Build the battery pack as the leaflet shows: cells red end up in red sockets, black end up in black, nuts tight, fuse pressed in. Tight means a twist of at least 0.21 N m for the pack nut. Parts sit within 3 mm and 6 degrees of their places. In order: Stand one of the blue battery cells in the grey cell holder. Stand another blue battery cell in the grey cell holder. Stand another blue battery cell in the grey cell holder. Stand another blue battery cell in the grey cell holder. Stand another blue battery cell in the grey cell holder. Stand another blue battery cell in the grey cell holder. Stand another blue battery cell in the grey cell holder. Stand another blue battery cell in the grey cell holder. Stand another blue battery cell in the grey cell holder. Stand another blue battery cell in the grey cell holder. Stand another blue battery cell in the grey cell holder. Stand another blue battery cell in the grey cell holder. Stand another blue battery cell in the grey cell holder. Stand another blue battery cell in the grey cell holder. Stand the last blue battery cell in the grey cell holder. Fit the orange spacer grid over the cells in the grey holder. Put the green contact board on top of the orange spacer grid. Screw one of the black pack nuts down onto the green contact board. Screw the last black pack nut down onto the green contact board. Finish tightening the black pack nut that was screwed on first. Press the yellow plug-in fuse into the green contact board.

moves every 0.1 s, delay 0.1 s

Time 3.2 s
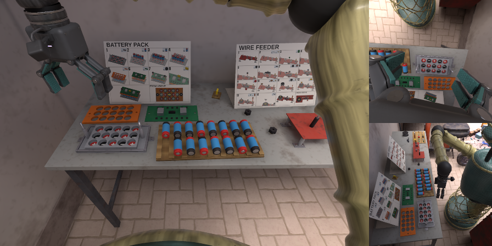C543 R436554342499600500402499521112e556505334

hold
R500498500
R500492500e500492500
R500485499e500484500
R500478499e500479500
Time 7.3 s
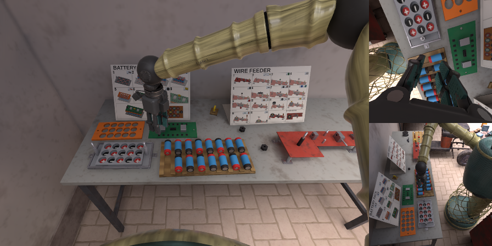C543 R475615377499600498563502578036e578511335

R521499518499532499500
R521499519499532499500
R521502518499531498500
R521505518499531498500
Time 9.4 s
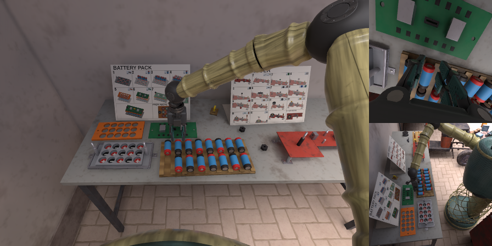C543 R491648391500600494600500504036e574522341

R500515500
R500510500
R500505499
R500502499
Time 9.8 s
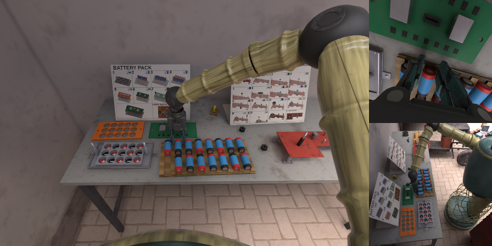C543 R490653391500600494600500504036e574525342

hold
R500500500500500500483
hold
hold
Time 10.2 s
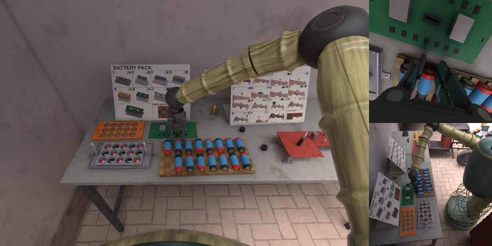C543 R491653391500600494600500504031e573525343

hold
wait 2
R500478500
R499455500
R497439499502499500500
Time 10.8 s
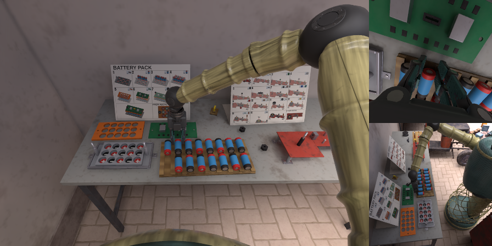C543 R491647390500600495600500504031e575520340

R493436498505498501500
R485440498511495502500e500455475
R477448497517493504500e493452472
R469464495523491505500e483453471
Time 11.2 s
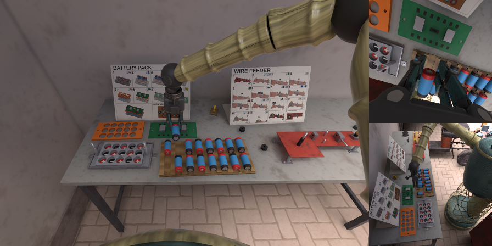C543 R486621390497600508600502509031e575501329

R466479494526489506500
R469491494524489506500
R474496495521491505500
R476499495519492504500e443467471
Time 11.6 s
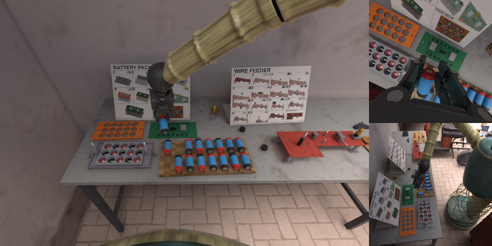C543 R473613388486590541597504525031e560483318

R479500495516493504500e455479479
R481500494513493504500e491501501
R483501496512494505500e523522522
R484501498513494505500e531531529
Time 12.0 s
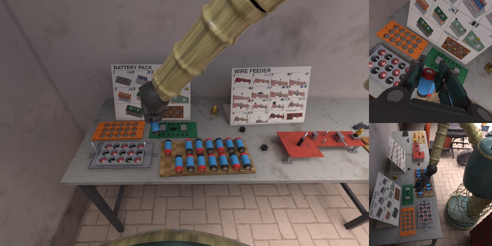C543 R464613386476577559593502536031e553482317

R478500497516492507500e529538532
R469498494519491510500
R465499492520490512500
R464500492521488514500
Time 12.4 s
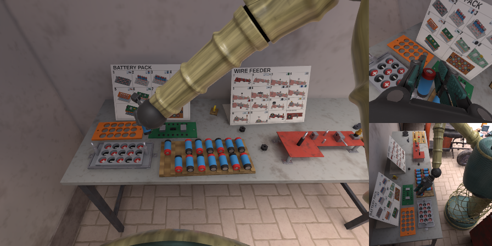C543 R455612384463561570589502545031e562495327

R462501492523487515500e512567537
R461507491523487516500e503573535
R463515490521487515500e496575531
R473526492517490511500e493570525
